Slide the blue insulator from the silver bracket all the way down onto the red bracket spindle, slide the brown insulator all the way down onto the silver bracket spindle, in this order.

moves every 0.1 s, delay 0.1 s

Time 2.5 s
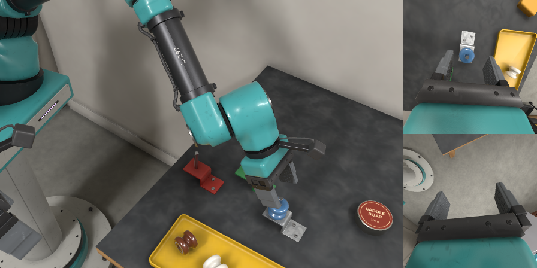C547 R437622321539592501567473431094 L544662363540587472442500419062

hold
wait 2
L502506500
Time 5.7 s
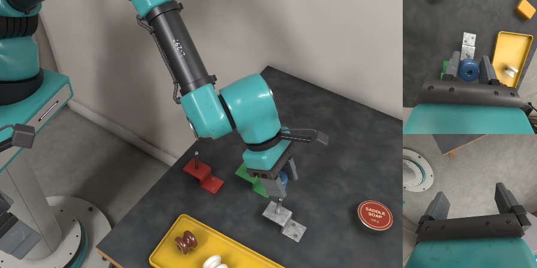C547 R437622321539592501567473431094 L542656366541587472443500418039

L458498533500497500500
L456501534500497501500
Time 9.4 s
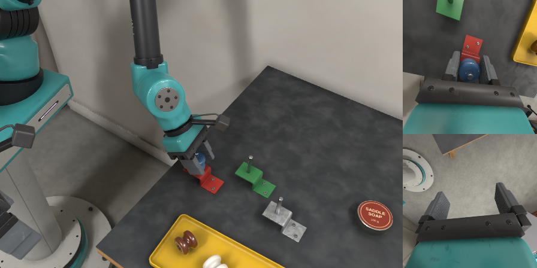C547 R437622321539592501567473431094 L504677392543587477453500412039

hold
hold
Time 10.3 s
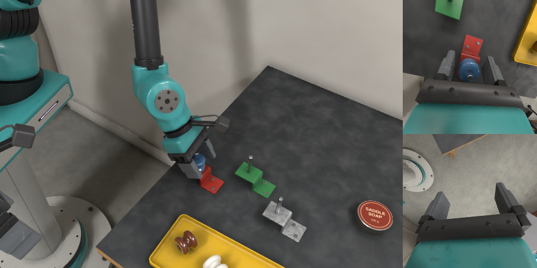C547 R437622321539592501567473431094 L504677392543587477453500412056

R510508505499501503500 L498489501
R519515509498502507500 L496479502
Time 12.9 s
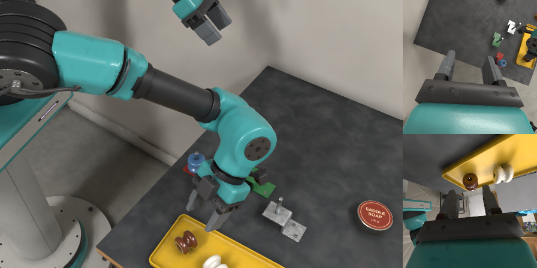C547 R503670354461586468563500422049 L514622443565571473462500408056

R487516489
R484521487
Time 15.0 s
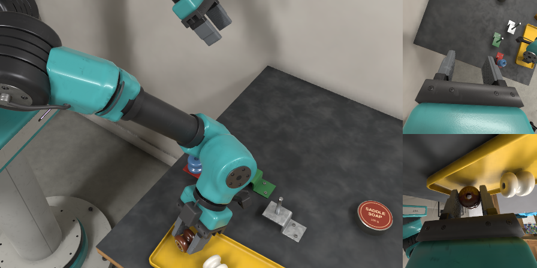C547 R495680347461586468564500423039 L514622443565571473462500408056

R503468502504501494500
R505470502508502489500
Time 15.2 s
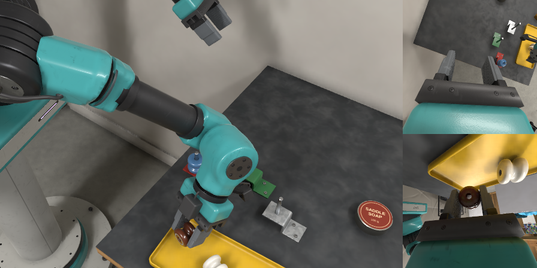C547 R496673348463588469564500423039 L514622443565571473462500408056

R506471503510502486500
R506470503510502484500
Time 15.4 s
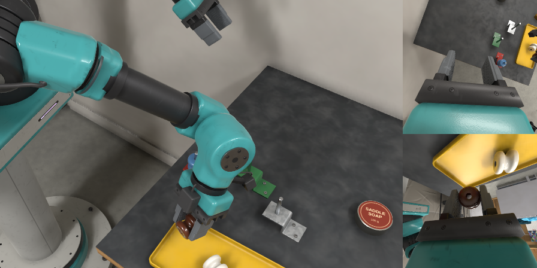C547 R497667348471593476562499422039 L514622443565571473462500408056

R507469504511502484500
R509470504511502484500
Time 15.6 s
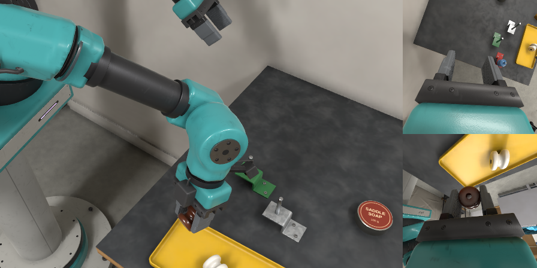C547 R498660349483597484561498421039 L514622443565571473462500408056

R513476505511502484500
R518482507511502485500
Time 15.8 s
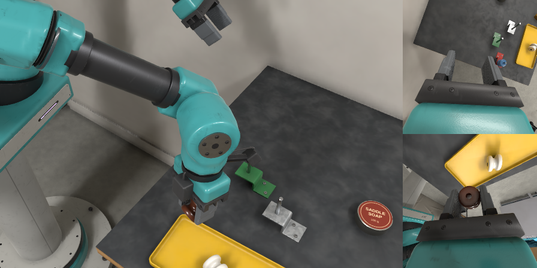C547 R501654350494600493559497419039 L514622443565571473462500408056

R525489509510503485500
R530494511510503484500
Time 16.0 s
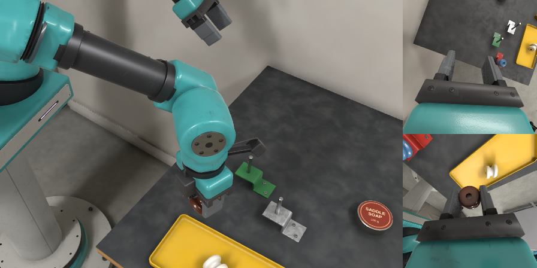C547 R505651352505600501558498418039 L514622443565571473462500408056

R532499512511502484500
R533501512511502484500
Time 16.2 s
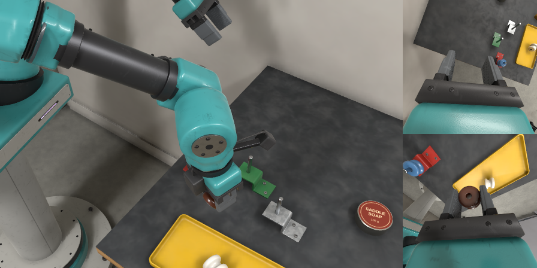C547 R512650355517598509555498417039 L514622443565571473462500408056

R532503512510502484500
R531505511510502484500
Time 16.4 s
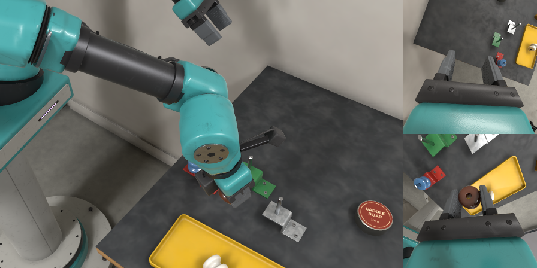C547 R519650357529594516554498416039 L514622443565571473462500408056

R529509511510502485500
R526510510510501486500
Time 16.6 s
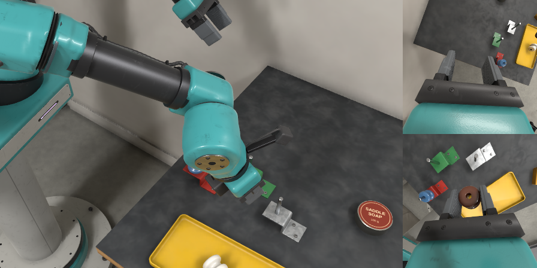C547 R526652360539589523552499415039 L514622443565571473462500408056

R520510508508501488500
R515509505506501490500
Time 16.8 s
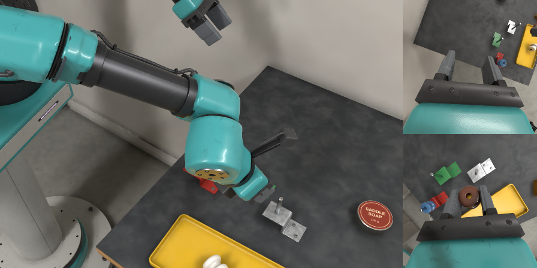C547 R531654362548583529551500414039 L514622443565571473462500408056

R510507503504501494500
R506504502502501497500
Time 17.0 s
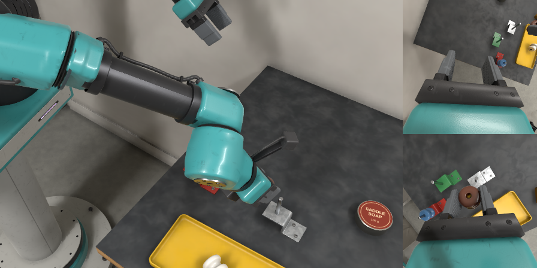C547 R534656363554578531550500414039 L514622443565571473462500408056

R502501501501500498500
hold
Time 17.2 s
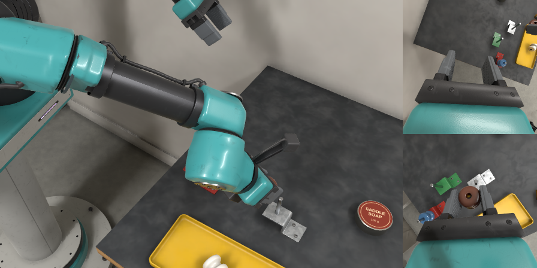C547 R535656364555577532550500413039 L514622443565571473462500408056

R500500500
hold
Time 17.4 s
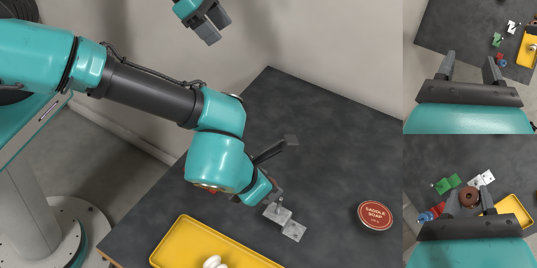C547 R535656364556577532550500414039 L514622443565571473462500408056

hold
hold
R502501500501500498500
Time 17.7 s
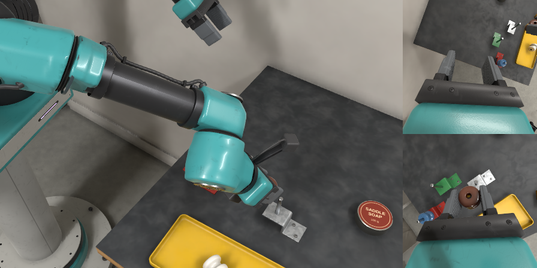C547 R535656364556577532550500414039 L514622443565571473462500408056

R505501501502500496500
R509502502504500493500
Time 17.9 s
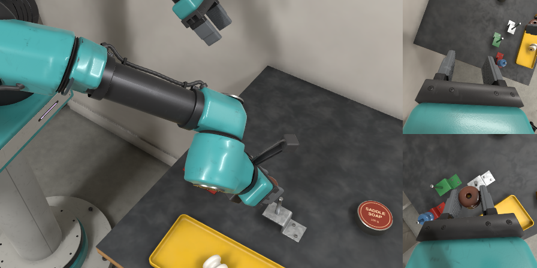C547 R536656364557575533550500413039 L514622443565571473462500408056

R512503502506500490500
R515504502508500487500
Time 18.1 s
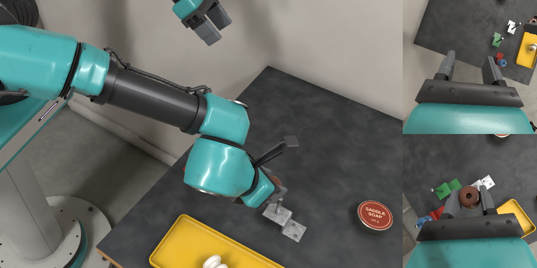C547 R538657364561571535550500413039 L514622443565571473462500408056

R515502502508499486500
R512502501506499489500
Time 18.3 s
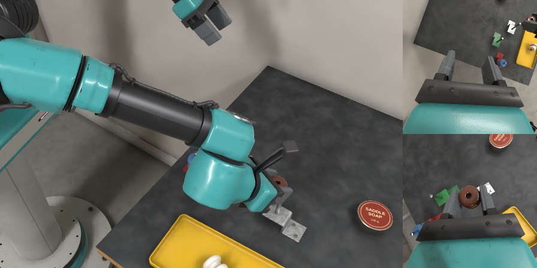C547 R541658365568562539550500413039 L514622443565571473462500408056

R508503500505500491500
R506506500
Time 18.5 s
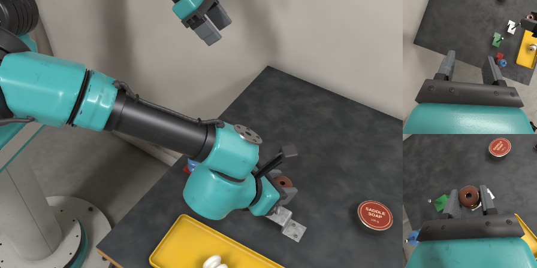C547 R544658365572555542550500414039 L514622443565571473462500408056

R503509500501500498500
R501509500
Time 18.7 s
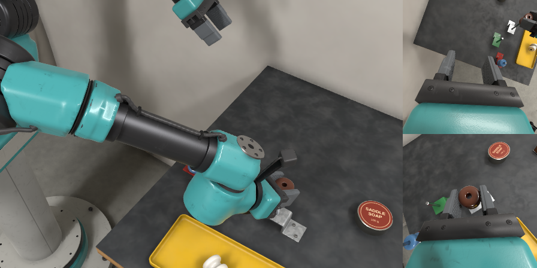C547 R545660365574552543550500414039 L514622443565571473462500408056

R500508499
R500507500
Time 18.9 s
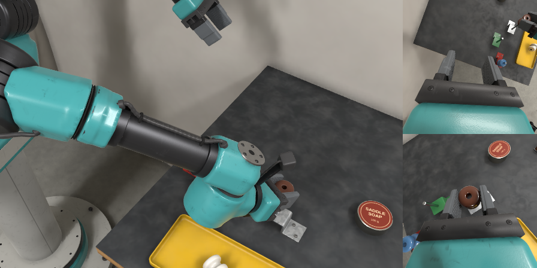C547 R545662365574552543550500413039 L514622443565571473462500408056

R500507501
R500507501
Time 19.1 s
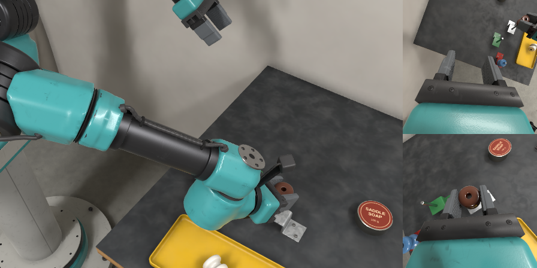C547 R545664365574552543550500413039 L514622443565571473462500408056

R500506500
hold
